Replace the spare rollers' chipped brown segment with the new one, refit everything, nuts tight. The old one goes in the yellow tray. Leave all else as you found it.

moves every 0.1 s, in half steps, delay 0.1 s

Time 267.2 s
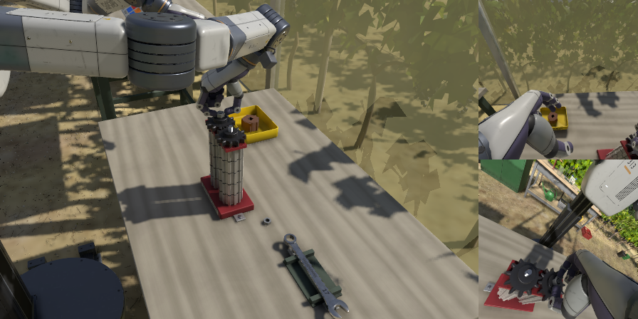C537 R490613442500600501401500484007t518529606i518560608m507543574r490540566l479540559e474551383 L478595492536582456422500437069t515495624i524411626m506411625r490460566l479461559e381584549

R502502502498510500500t500506498i501494497m500500497l500500497
R504502500498552500500t500507498i501492496m500500497r500500497
R504502500500594500500m500500497r500500497l501501498e496506423
R504502498500616500500t500506498m500500497r500500497l501501498
R504502498500622500500m500500497r500500497l501501498e483494386
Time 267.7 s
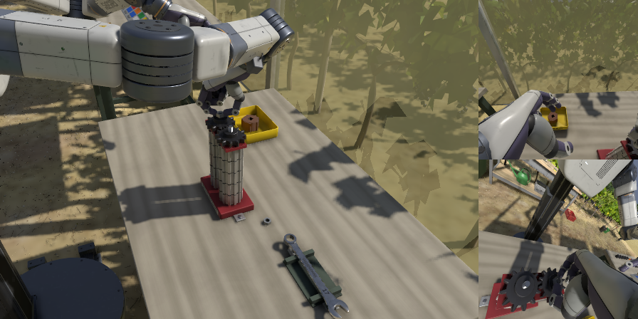C537 R491613443500600500403500526004t518532606i518560608m507543569r490540561l479540556e473552376 L478595493536582456422500437069t515495624i524411626m506411625r490460566l479461559e381584549

R504502498500624500500
R504502498502622500500m500500497r500501497l500500498
R502502498502610500500e469478407
R502502496502602500500t500506497i502491496m500500497l500500498e475458432
R502502498500590500500
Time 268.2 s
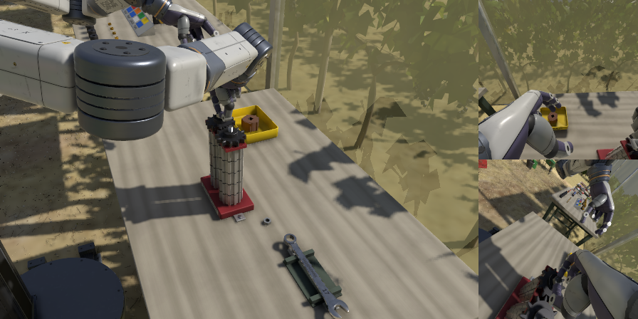C537 R491613442500600499469501595004t518532606i518560608m507544565r491541558l479541553e468549350 L478595492536582456422500437069t515495624i524411626m506411625r490460566l479461559e380584549

R500502498500578500500m500501498r499501499l500501498
R500502498500568500500
R500502498500564500500e496464496
R498502498500564500500r500501499
R498504498500566500500
